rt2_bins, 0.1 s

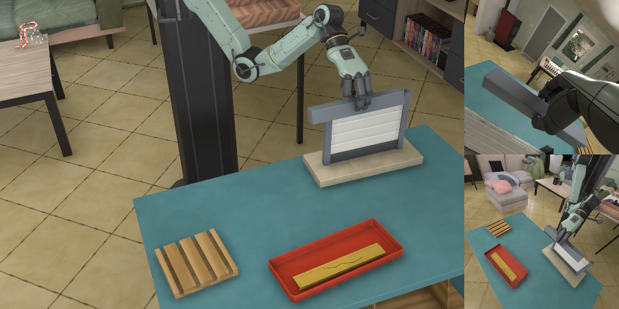R 518 490 1080, 23 6 -97, 94 24 24, 32, tips 20 30 148, 31 81 149, 8 81 150, -13 52 68. Camera 1800 155 1900, -80 -2 -61, 3 100 -7

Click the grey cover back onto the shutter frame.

0 115 137 131 129 126 127 218 128 128 128 128 128 128 128 128 128 128 128 128
